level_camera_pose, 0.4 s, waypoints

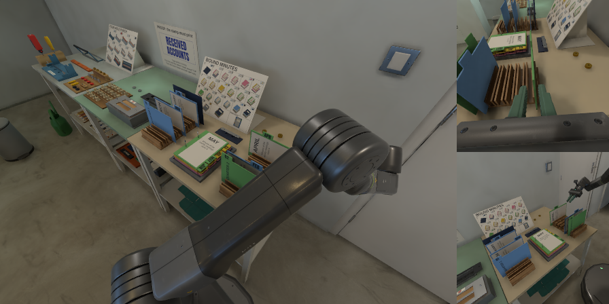R 282 518 500, -68 49 54, 63 3 77, 18. Base. Head -44 45. Camera 1462, 0 71 71, 100 0 0
R570630375432549554563503577018 B500500500 E500500

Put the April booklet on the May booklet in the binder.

R570633375432550554564503577018
